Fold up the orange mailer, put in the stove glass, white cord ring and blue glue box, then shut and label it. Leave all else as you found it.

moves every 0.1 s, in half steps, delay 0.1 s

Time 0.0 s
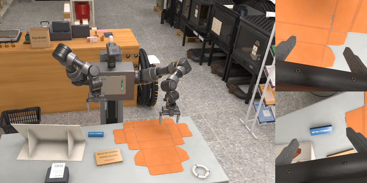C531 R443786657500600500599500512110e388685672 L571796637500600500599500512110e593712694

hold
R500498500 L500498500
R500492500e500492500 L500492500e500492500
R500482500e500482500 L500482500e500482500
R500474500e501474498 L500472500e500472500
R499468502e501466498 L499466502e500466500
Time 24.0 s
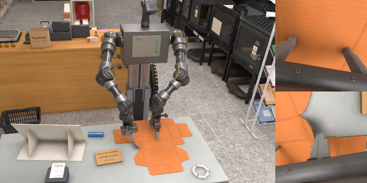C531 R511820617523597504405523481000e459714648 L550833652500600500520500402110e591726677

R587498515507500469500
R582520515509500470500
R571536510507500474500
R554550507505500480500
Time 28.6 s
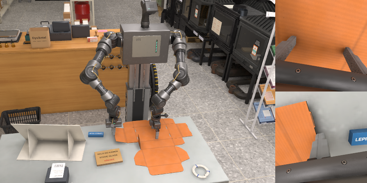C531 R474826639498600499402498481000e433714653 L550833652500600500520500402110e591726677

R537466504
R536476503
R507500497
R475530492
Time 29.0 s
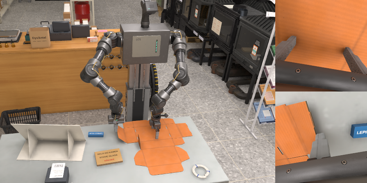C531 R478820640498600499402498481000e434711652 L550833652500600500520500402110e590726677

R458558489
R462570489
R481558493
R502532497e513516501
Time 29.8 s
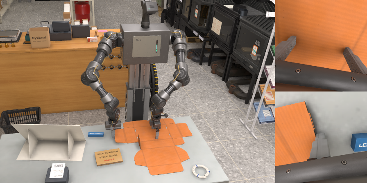C531 R474832639501600500402500481000e433718654 L550833652500600500520500402110e591726677

R532452505505500477500
R543452507506500471500
R558460509507500469500
R572468513509500470500
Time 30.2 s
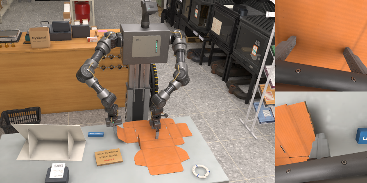C531 R480822640517598503403518481000e425713656 L550833652500600500520500402110e591726677

R587482515507498469500
R578494514507500474500
R503498511501500498500
R422496516495500527500e482472499
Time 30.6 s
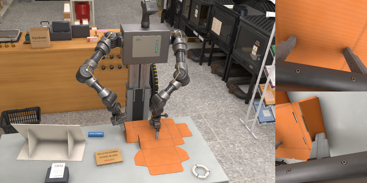C531 R491819643530595506407531481000e425715657 L550833652500600500520500402110e591726677

R399500547491500541500e482470499
R426508584492500540500e499492497
R473522607496500530500e525524497
R509532608497500524500e554546493
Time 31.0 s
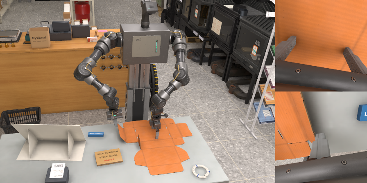C531 R477820658506600500402506481000e424713656 L550833652500600500520500402110e591726677

R540546585e572556492
R554552546
R538536518
R514516504
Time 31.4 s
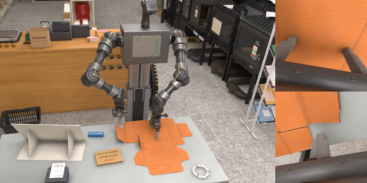C531 R485829670500600500402500481000e436723655 L550833652500600500520500402110e591726677

hold
hold
hold
R504516498
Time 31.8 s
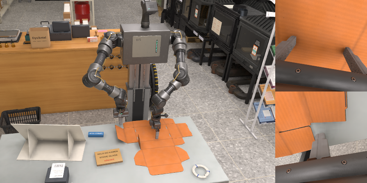C531 R485829670500600500402500481000e437723656 L550833652500600500520500402110e591726677

R507530497
R505532499
R505522496
R512512500
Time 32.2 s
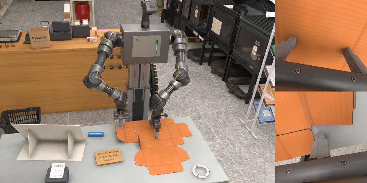C531 R486834671500600500402500481000e438726657 L550833652500600500520500402110e591726677

R521506501
R522506502
R516504500
R510492499
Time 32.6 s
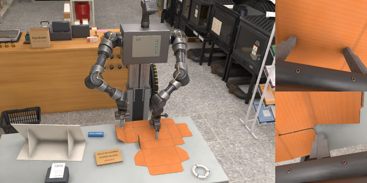C531 R488834671499600500402499481000e440727656 L550833652500600500520500402110e591726677

R511476497
R514464499
R519460500
R525462501
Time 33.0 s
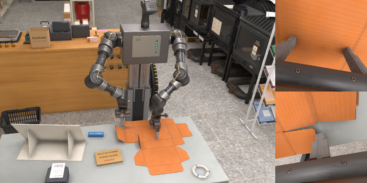C531 R489828671499600500402499481000e441724655 L550833652500600500520500402110e591726677

R531462502
R537466504
R536474503
R507500497e498494499
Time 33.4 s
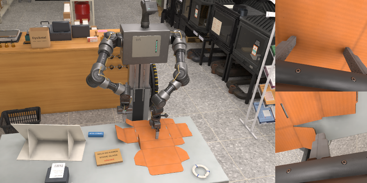C531 R493820672498600500402498481000e445720652 L550833652500600500520500402110e591726677

R473530491
R456560488
R459570487
R479556492
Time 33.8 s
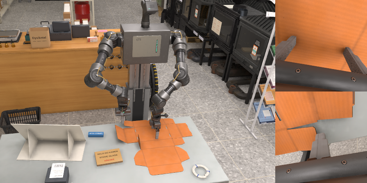C531 R487830671500600500402500481000e438724655 L550833652500600500520500402110e591726677

R502532497
R519510500
R521498501
R521478501500500496500
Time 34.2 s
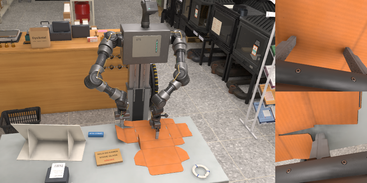C531 R488833671500600500402500480000e440727656 L550833652500600500520500402110e590726677

R521460501503500488500
R528452503505500477500
R536452506506500471500
R551458508507500469500
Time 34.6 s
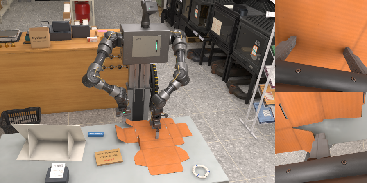C531 R494824672513599502403513481000e433723657 L550833652500600500520500402110e590726677

R565464509508500472500e485494502
R580480511508500472500e501510503
R588498513507500469500e505526510
R583518513507500469500
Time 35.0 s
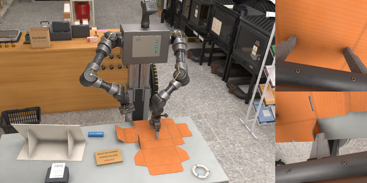C531 R508819675533594507408534482000e432724658 L550833652500600500520500402110e591726677

R570534512505500473500
R553550509503500479500
R539554505503500483500
R527544502
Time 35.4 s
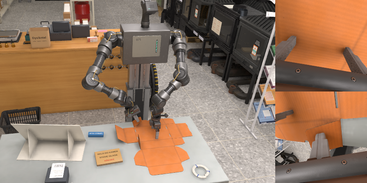C531 R520827677547588509414548483000e434734662 L550833652500600500520500402110e591726677

R518532501
R509518501
R499502497
R477466488499500509500
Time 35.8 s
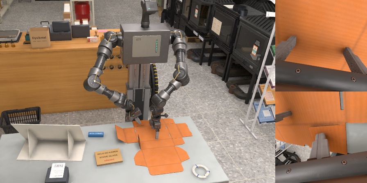C531 R522830678549587509415550483000e435737664 L550833652500600500520500402110e590726677

R450430475498500520500
R428430445495500527500e484414457
R421452422495500532500e494418459
R424464410494500534500e511424462
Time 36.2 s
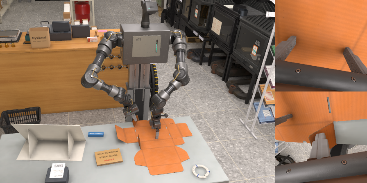C531 R510818669534594506408535481000e432723657 L550833652500600500520500402110e591726677

R437458411494500534500e527426463
R461444430495500532500
R483436450496500530500
R498456473498500520500
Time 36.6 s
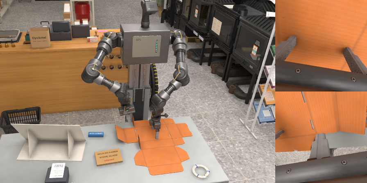C531 R501808656514599502403514480000e438709650 L550833652500600500520500402110e591726677

R499482486
hold
hold
hold
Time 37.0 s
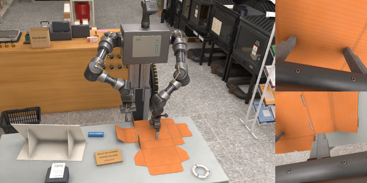C531 R501805654510599502403510480000e441706649 L550833652500600500520500402110e591726677

L502508501
L502490501500502500477
L507460500500506500500
R504500500500506500521 L518432497500514500460
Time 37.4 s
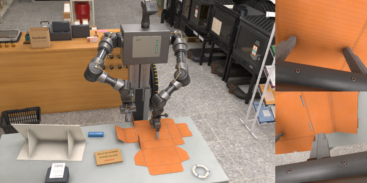C531 R501806653510599502402510480000e441706649 L550830652500600500518500402106e593724676

R531500500501538503500 L556434492500540500460
R559504496501570505540 L591452485500568500460
R581506490502588508540 L615468480500582500466e581436493
R582508488504592509540 L616474479502584501465e575442499
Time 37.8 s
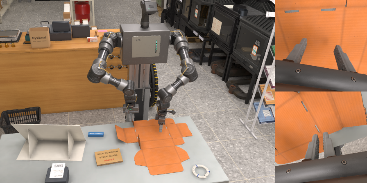C531 R510806653507600500402507520026e451710648 L566819649500600499478500402049e607712673

R579506489504594509538 L612482474502586501500e572464508
R574508493503592507540 L605494470500586500480e565490516
R576512494501592505532 L604502467500586500500e552494515
R579524496501590505539e596526518 L604508467500584500485e541496513
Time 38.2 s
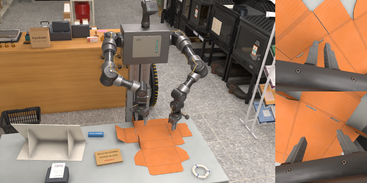C531 R526808651502600500435501576084e470715649 L588817643500600500426500432014e621707675

R589544495501584503500e604532530 L606510464500586500500e537504513
R588566497499574502500 L598516466500580500500e527518517
R556580501499546502500 L565540478500554500500e505538515
R522580502 L528560491498524499500e481552508
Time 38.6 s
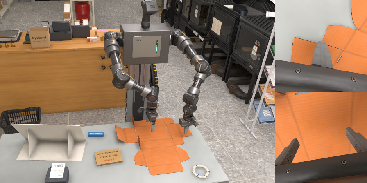C531 R543820650499600501480499598108e489723656 L607821636499600500402500478000e626710678

R498552499 L502548501
R494520499
hold
L499500502500500500500
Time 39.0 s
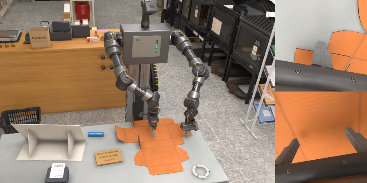C531 R542826650499600500481500598108e491727659 L607827636500600500402500480000e623715679

hold
hold
hold
hold
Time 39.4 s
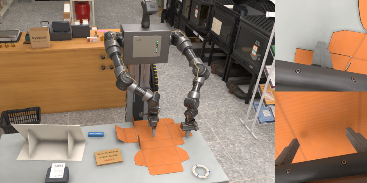C531 R543826650499600500481500598108e491727659 L607827636500600500402500480000e623715679

R496500502 L497500501
R498500503
hold
hold
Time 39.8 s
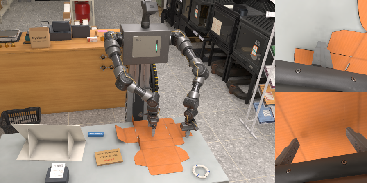C531 R542826650499600500480500598108e491727658 L607827636500600500402500480000e623715679

hold
R501516503501500498500
R502530504
R502532504 L500500500
R502522501 L498504499
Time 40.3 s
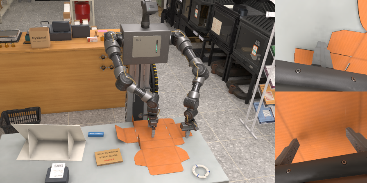C531 R542830651500600500481500598108e492730660 L607827636500600500402500480000e623715679

R500516500 L497522498
R498512499 L492540498
R498510499 L492536498
R498512499 L492524498
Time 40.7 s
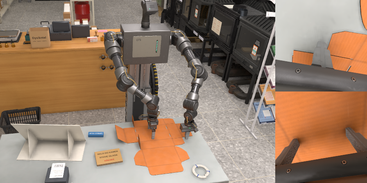C531 R543833651500600500480500598108e492731661 L606832636500600500402500480000e618720679

R498516499 L489510496
R498520499 L481506496e487514502
L485506493e492514502
L491502495
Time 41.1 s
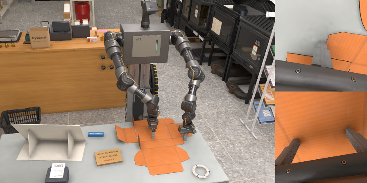C531 R543833651500600500480500598108e493731662 L604834636501600500402501480000e616722679

L491490495
L490474494
L485462493
L481460493
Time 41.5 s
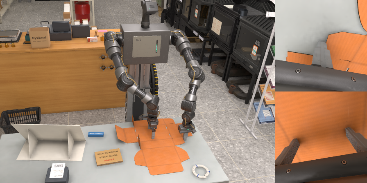C531 R543833651500600500480500598108e493731661 L604830636501600500402501480000e619719679

L475462492
L470464491
L464466490
L467474489
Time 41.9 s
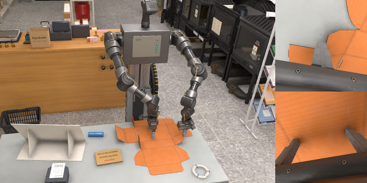C531 R543833651500600500480500598108e493731661 L600822635502600500402501480000e620713677

L496500495
L531532502
L548562506
L542570504
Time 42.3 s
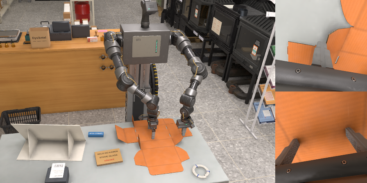C531 R543833651500600500480500598108e493731661 L602824635501600500402501480000e621716678

L520556502
L498532496
L484512492
L481500493
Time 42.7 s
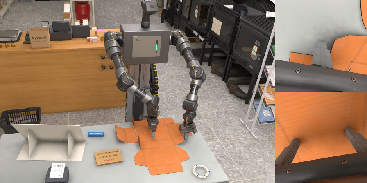C531 R543833651500600500480500598108e493731661 L605833636500600500402500480000e617722680

L482478491499500506500
L484460492499500513500
L475452492495500523500
L464452490494500529500
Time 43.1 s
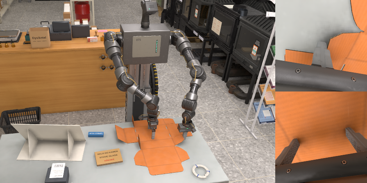C531 R543833651500600500480500598108e493731661 L601828635494600499402494480000e624717680

L450458486494500529500
L436466482495500527500
L421482480496500530500
L415498479495500532500
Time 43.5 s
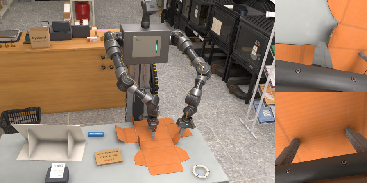C531 R543833651500600500480500598108e493731661 L590819633475597494405474481000e629716682

L419520479495500532500
L431536482495500527500
L447550487497500521500
L461552488495500516500
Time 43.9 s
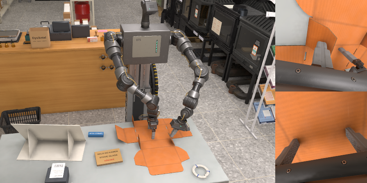C531 R543833651500600500480500598108e493731661 L574823630456589492412455482000e623725683

L475546492497500510500
L483532494
L490518497
L503500499502500497500
